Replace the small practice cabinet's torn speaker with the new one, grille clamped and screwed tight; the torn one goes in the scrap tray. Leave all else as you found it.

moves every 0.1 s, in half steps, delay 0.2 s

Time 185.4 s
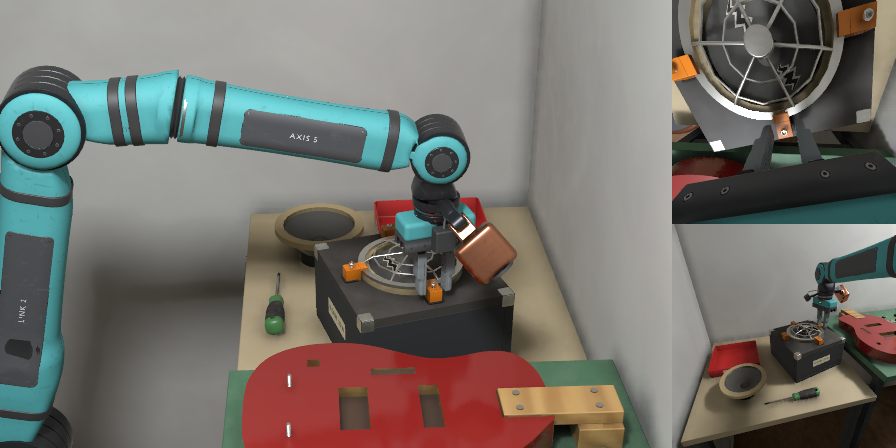C528 R533727613500600500595500531029

R498496501
R498492501
R498490501499498498500
R497490500499494498500
R497492500500476500500
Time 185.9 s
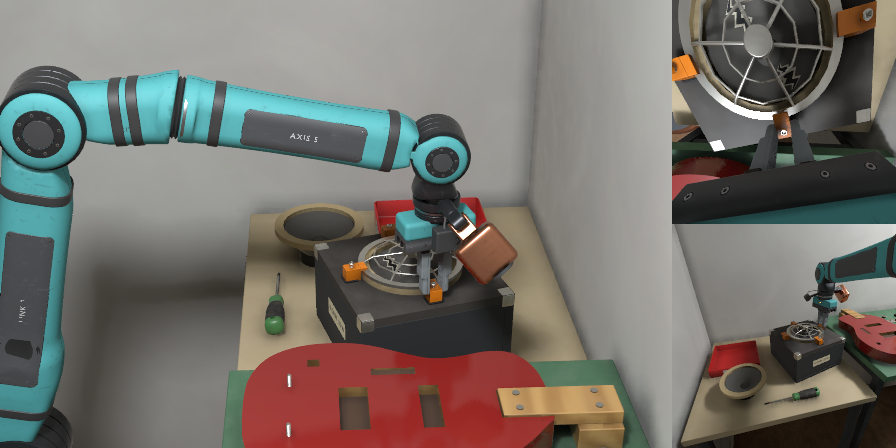C528 R533727613500600500595500531019

R497494500500444500500
R497496500500410500500
R497496500500382500500
R497496500502366499500
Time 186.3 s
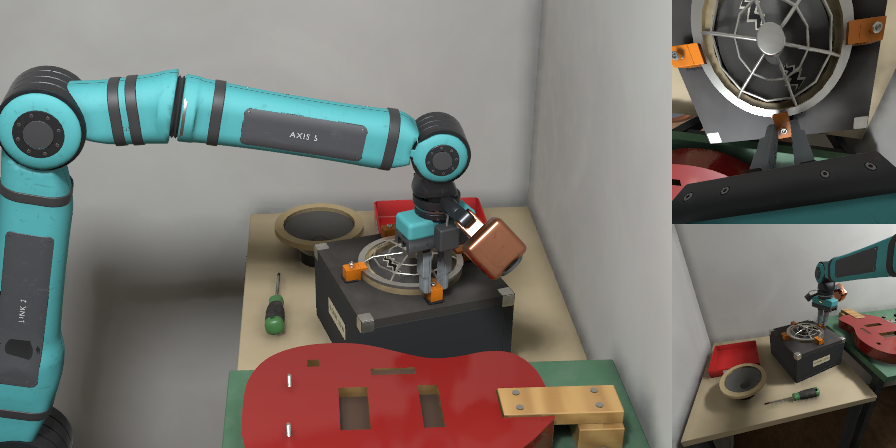C528 R533726613500600500589500546019

R497496500502356499500
R498496501502352499500
R498496501502362499500
R498496501500378500500
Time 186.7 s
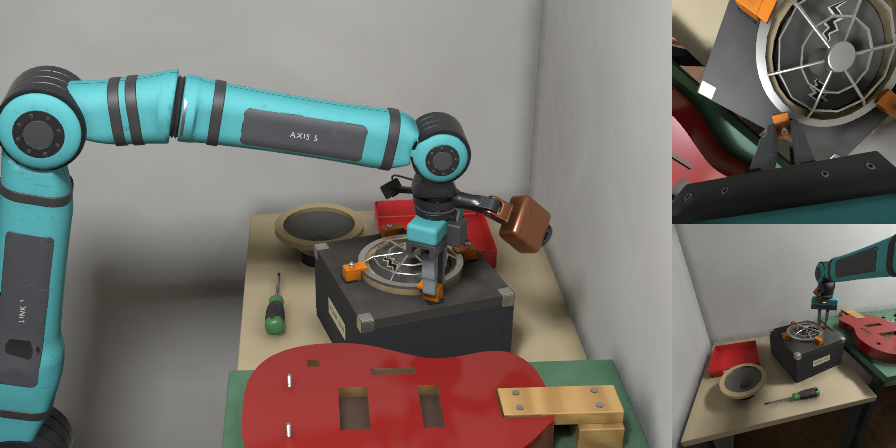C528 R533726613500600500536500593019

R497496500500414500500
R497498500500450500500
hold
hold
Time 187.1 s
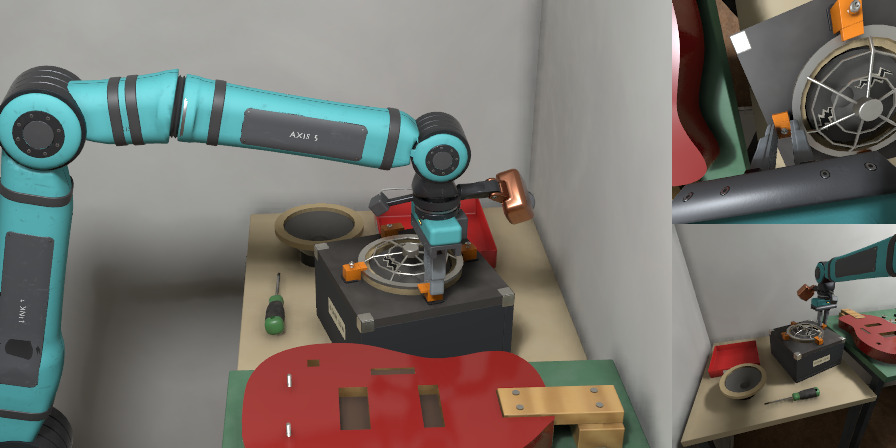C528 R533726613500600500475500597019

hold
hold
hold
R497498500500500500511
hold
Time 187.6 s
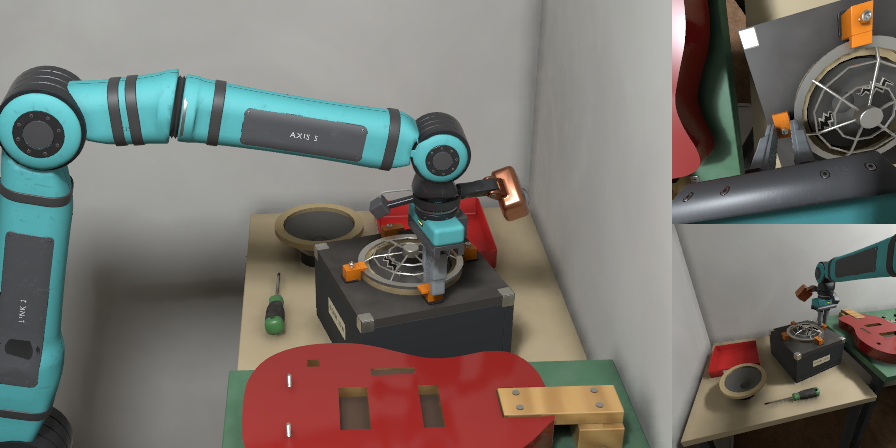C528 R533726613500600500469500595019

hold
hold
R498492501
R498486501
R491478504
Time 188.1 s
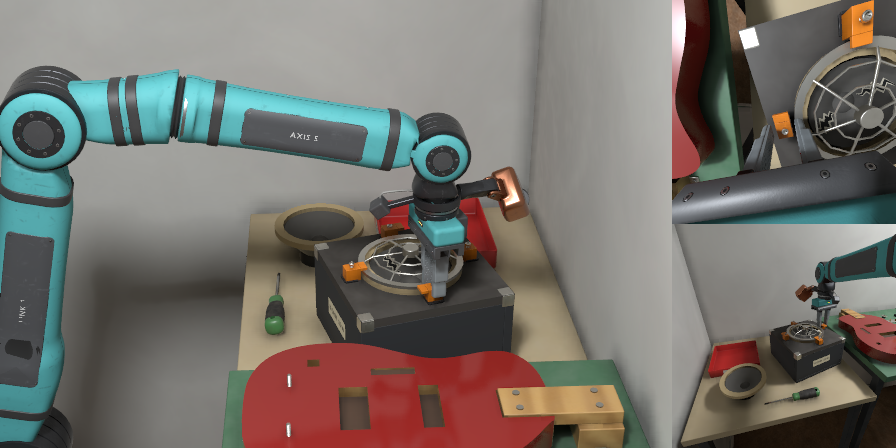C528 R533726613500600500469500595030

R478470511
R453466524
R424470538
R395478553
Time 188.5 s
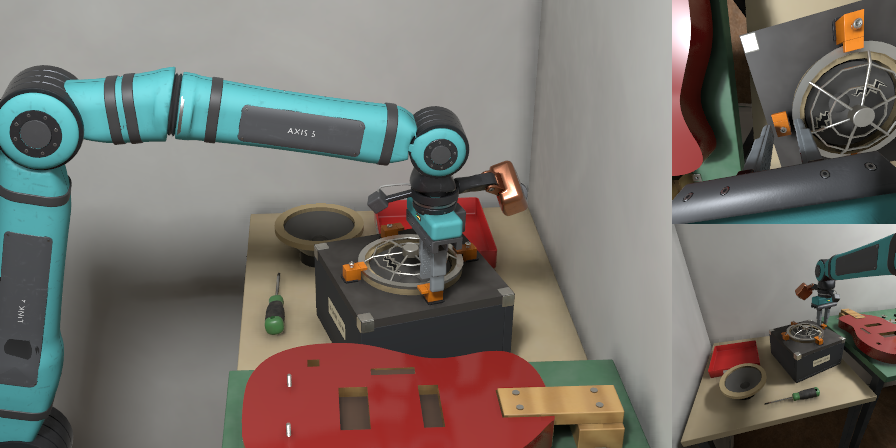C528 R532724614500600500469500595030

R375488563
R372498565
R384508558
R411518544
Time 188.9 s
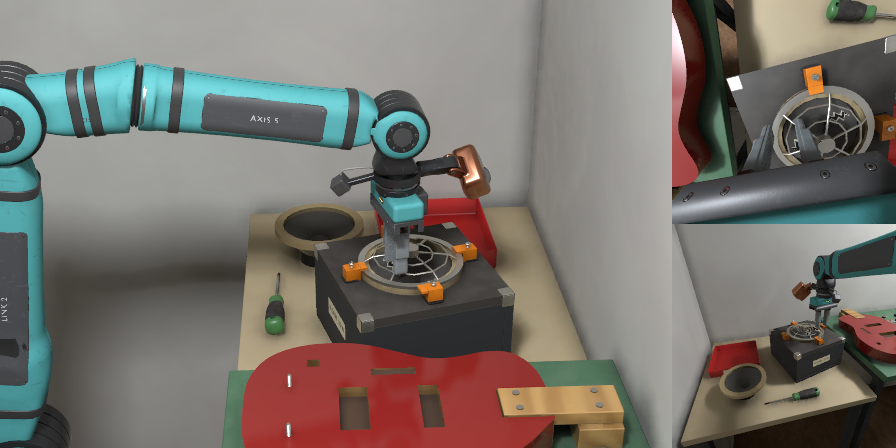C528 R516721622500600500469500595030

R441528528
R466530514
R483526507
R492518503
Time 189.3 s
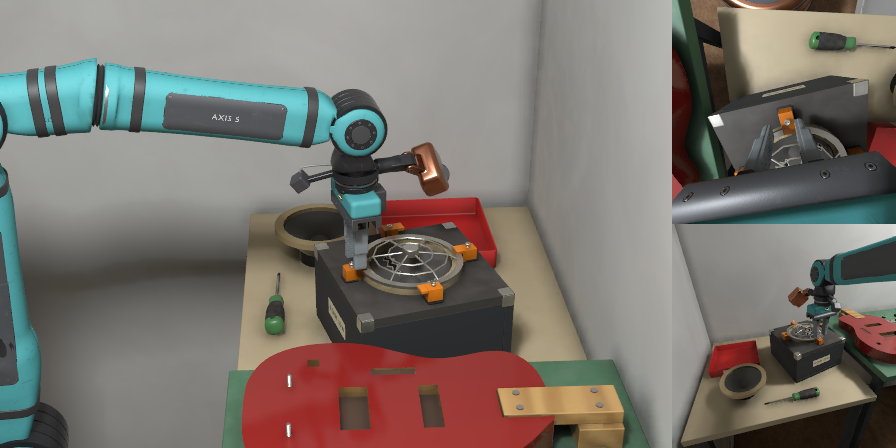C528 R503724629500600500469500595030

hold
hold
hold
hold
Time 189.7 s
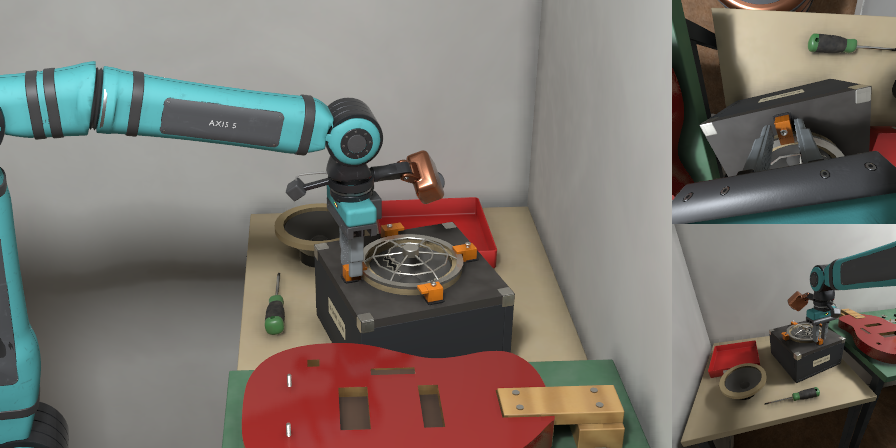C528 R502727629500600500469500595030

R497498500502500499470
hold
R497494500
R498490501500498500500
R498490501500494500500
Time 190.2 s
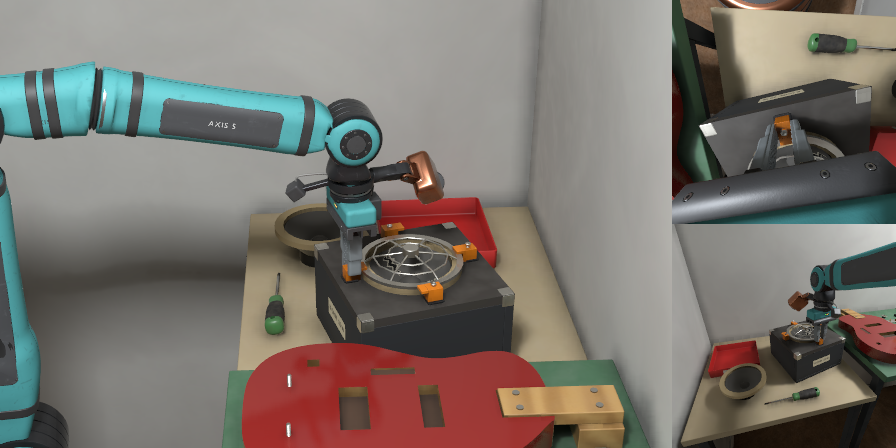C528 R502727629500600500469500595020

R498492501500484500500
R497496500500454500500
R497496500499420498500
R497496500500388500500
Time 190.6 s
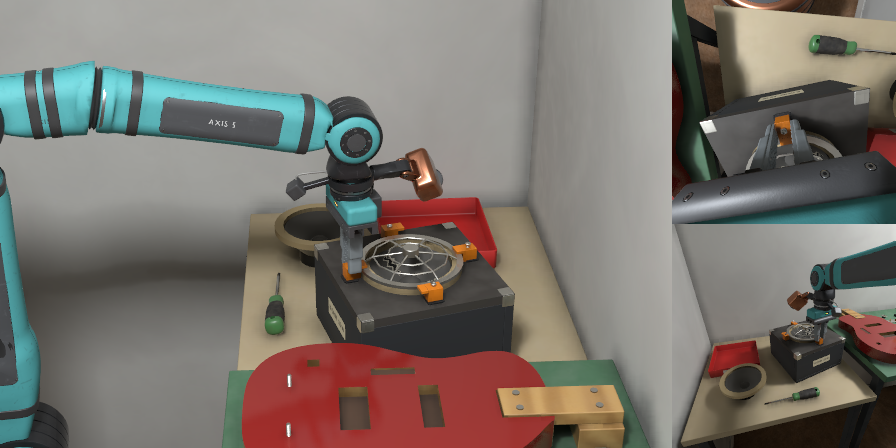C528 R502726629500600500465500594019

R497496500500370500500
R497496500500358500500
R497496500500352500500
R497496500500358500500
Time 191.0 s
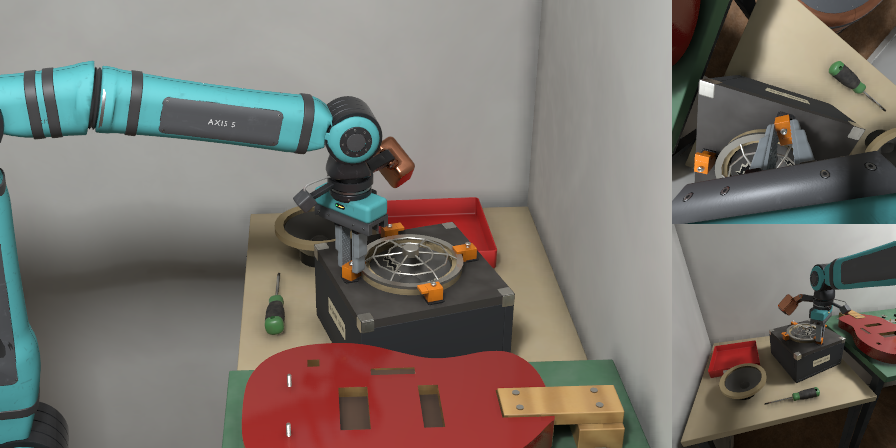C528 R502726629500600500419500559019

R497496500501370502500
R497496500501404502500
R497498500501440502500
hold
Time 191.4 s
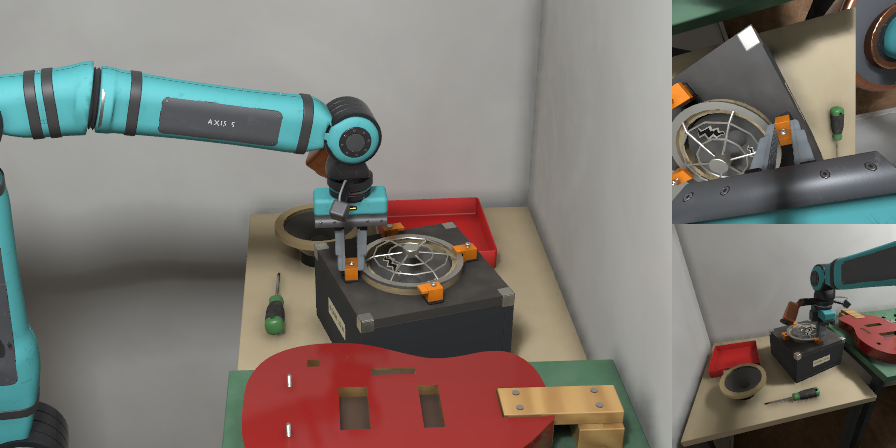C528 R502726629500600500401500487019

hold
hold
hold
hold
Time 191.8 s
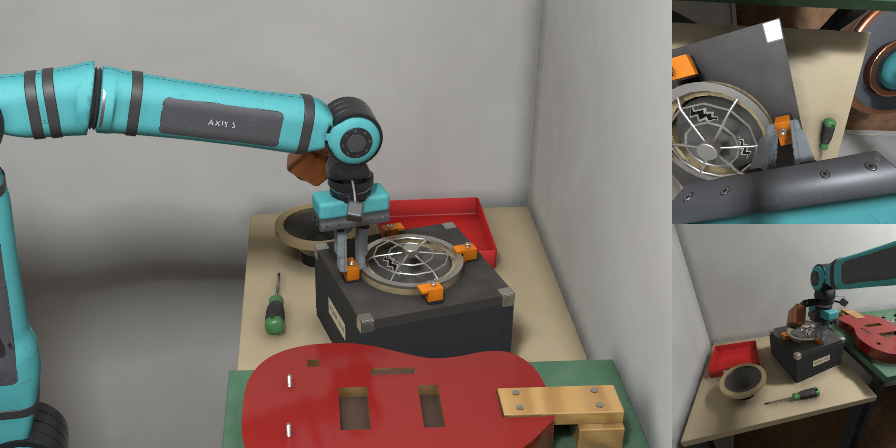C528 R502726629499600501405500469019

R497498500499500498511
hold
hold
R498498501500500500500
R498496501
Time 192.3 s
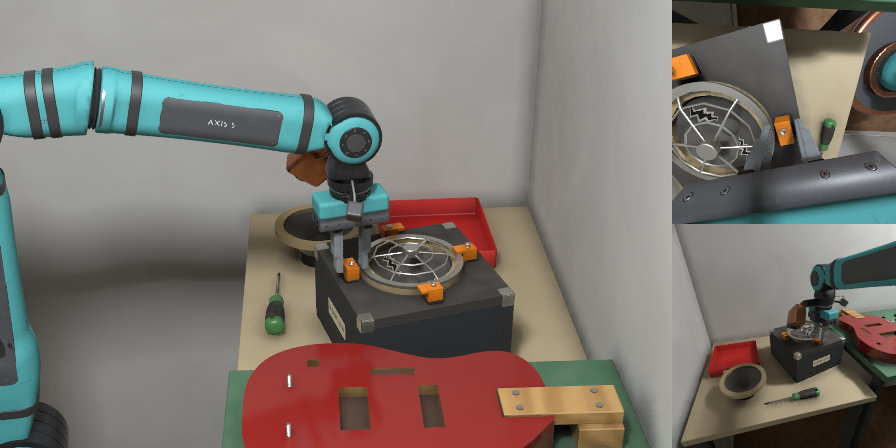C528 R501726629500600500405500469030

R498490501
R501480502500504500500
R513466505500516500500
R537458513500536500500
R571456523500568500500
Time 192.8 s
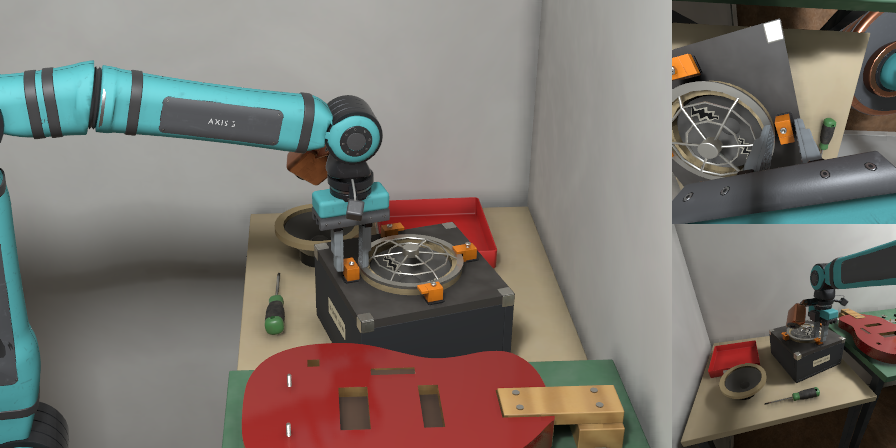C528 R502725629500600500405500470030

R602462533500596500500
R625472541500620500500
R640482545500634500500
R647496547499642498500
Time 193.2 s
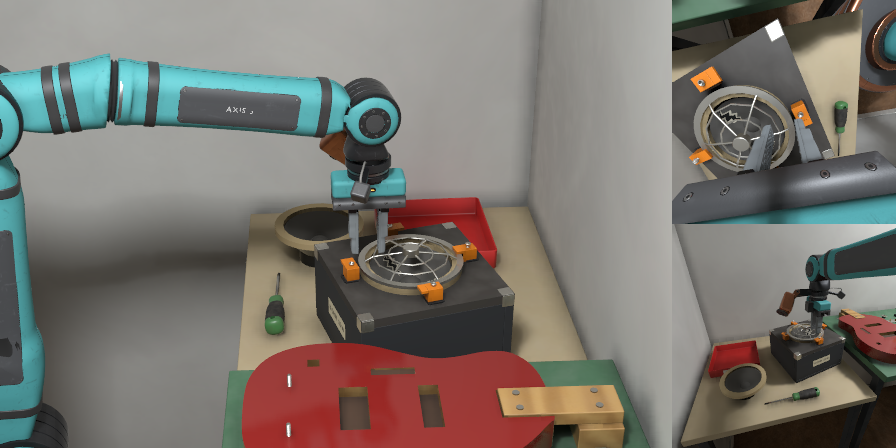C528 R510719632499600500400499499030

R647508547499642498500
R633524545499628498500
R608532538500608497500
R575540525500574497500
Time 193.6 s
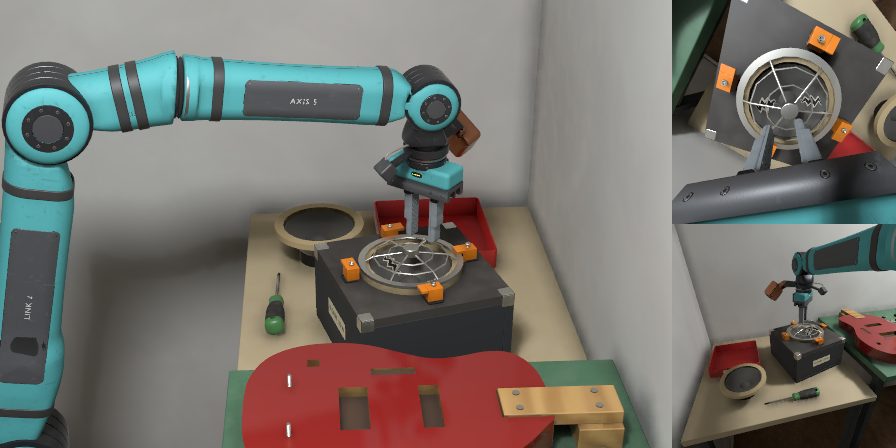C528 R533718639499600500425499566030

R543538516500546497500
R520532508
R508524504
R501514502
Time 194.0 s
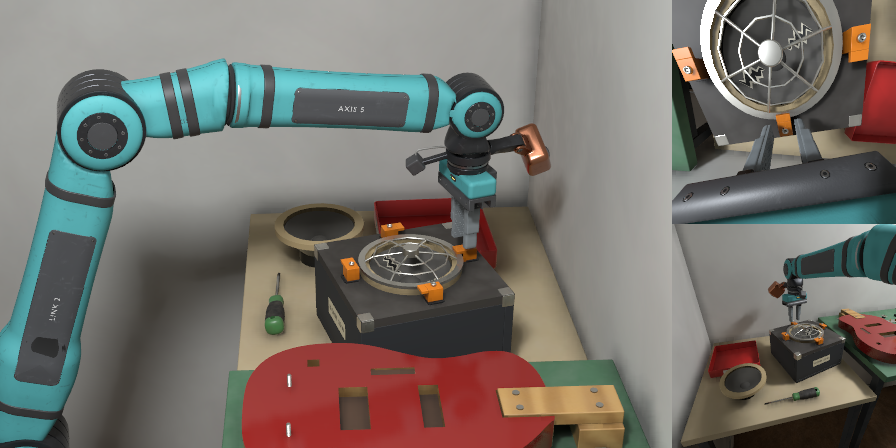C528 R548724644499600500465499594030

hold
hold
hold
R497496500499500498470
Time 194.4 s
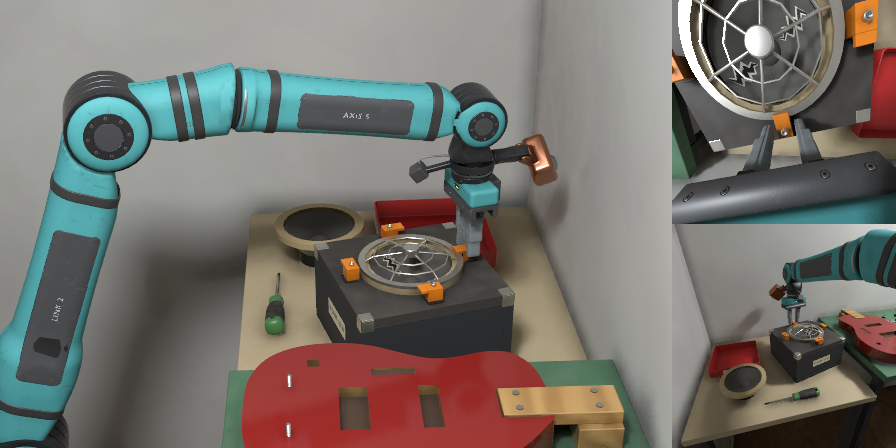C528 R549727645500600501469499595030

hold
hold
R496492501
R497490500
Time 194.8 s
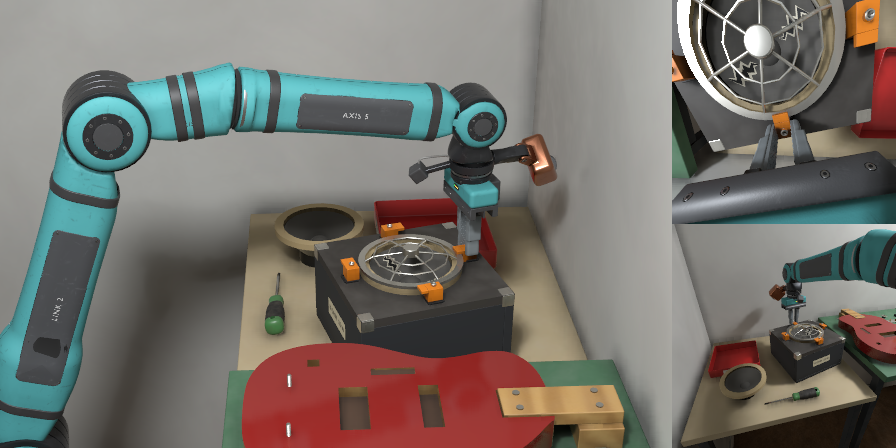C528 R549727645500600500469500595020

R498488501500496500500
R498492501500486500500
R498494501500454500500
R498494501500420500500
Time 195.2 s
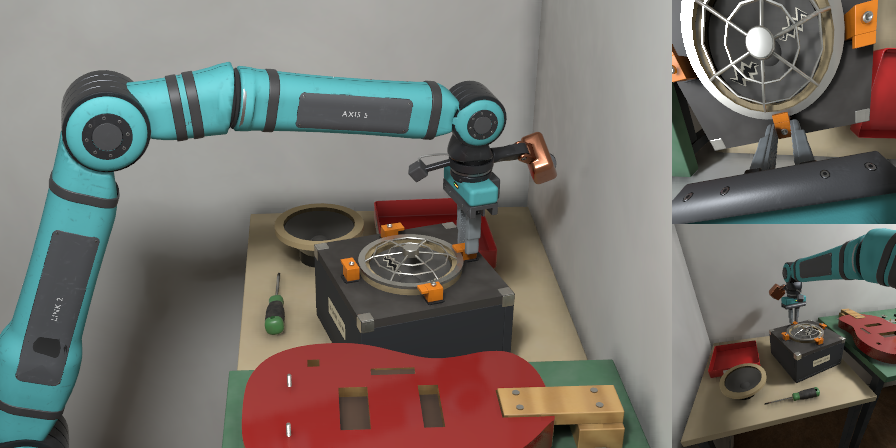C528 R549726645500600500468500595019

R498494501500386500500
R498494501500366500500
R498494501500354500500
R497494500500350500500
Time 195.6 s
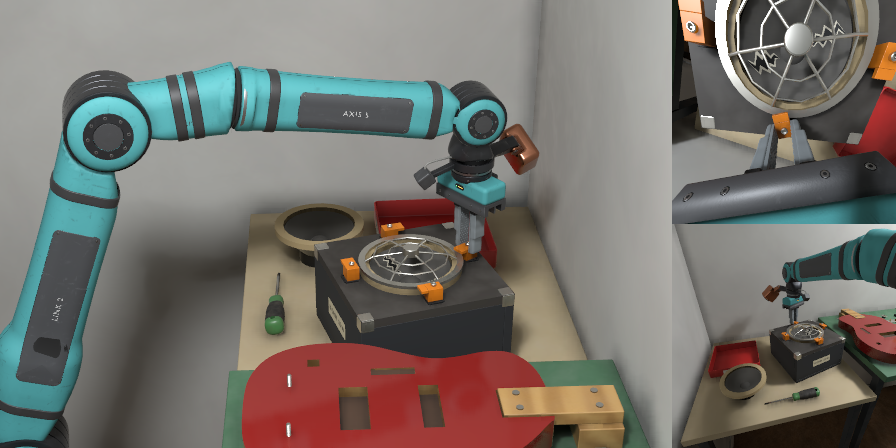C528 R549726645500600500431500573019

R497494500500358500500
R497494500501372502500
R497496500501406502500
R497496500498444501500
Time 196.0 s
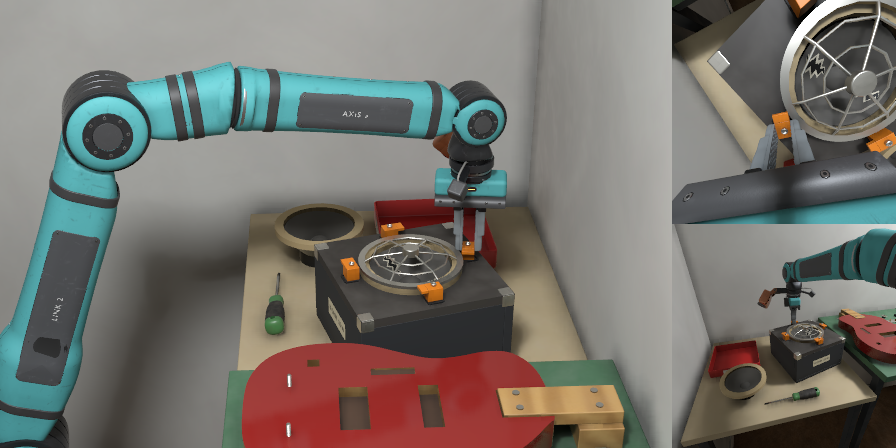C528 R549726645501600500400501502019

R497496500500474500500
hold
R497496502500496500500
hold
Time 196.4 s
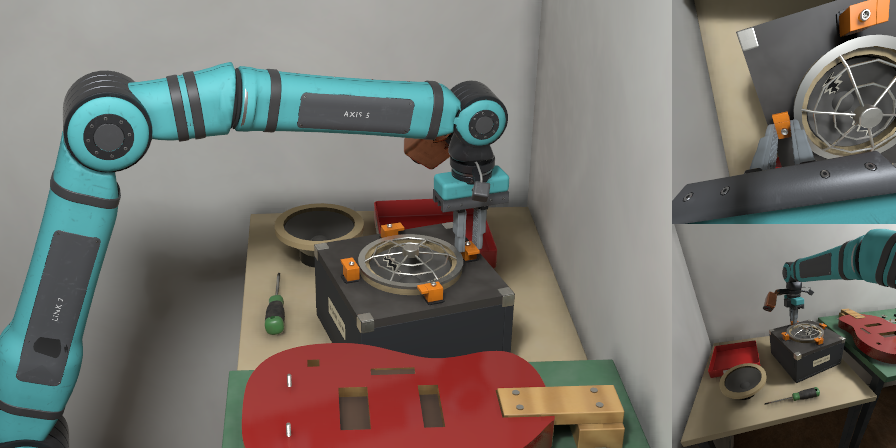C528 R549726645500600500405500470019

hold
hold
R497496500500500500515
hold
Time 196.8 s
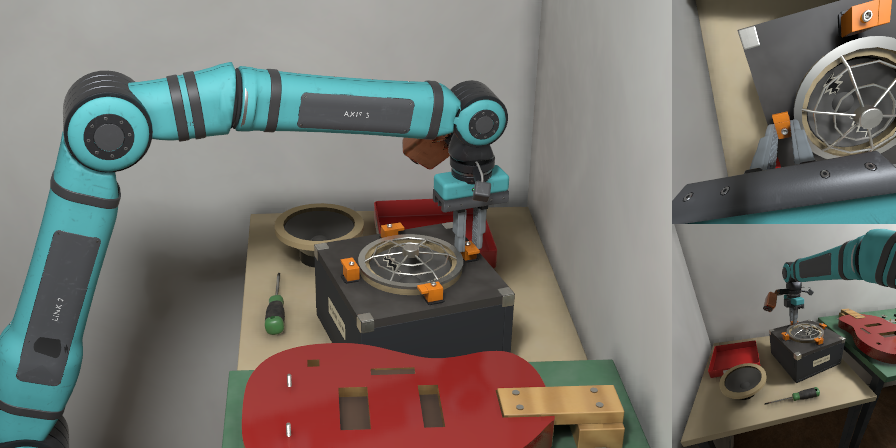C528 R549726645500600500405500469019

hold
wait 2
R497492500
R497486500
R489472498
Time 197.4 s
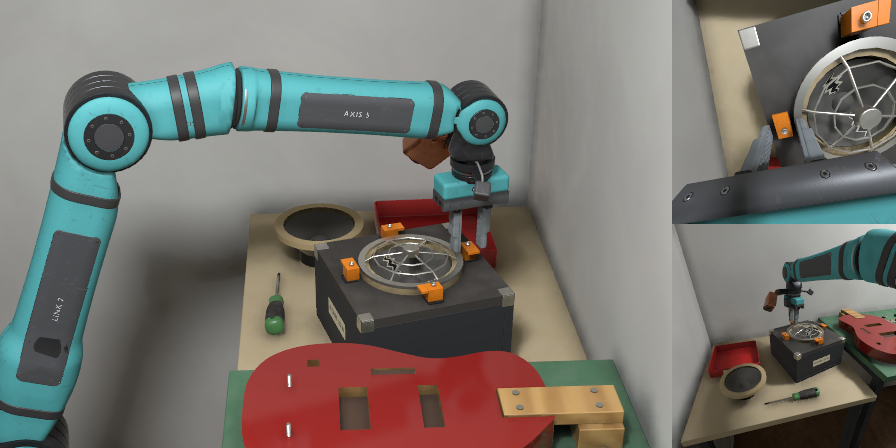C528 R549726645500600500405500469034

R475460493
R450448485
R422440477
R402442469
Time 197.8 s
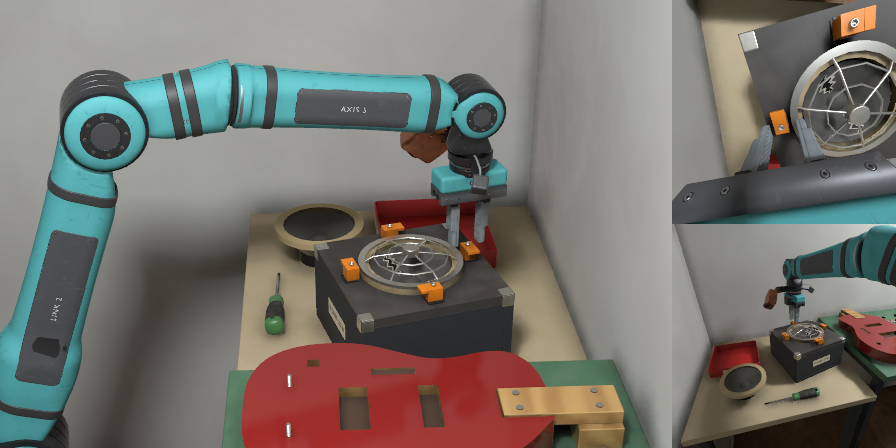C528 R547722644500600500405500469034

R390444466
R403456468
R424466476
R452480485
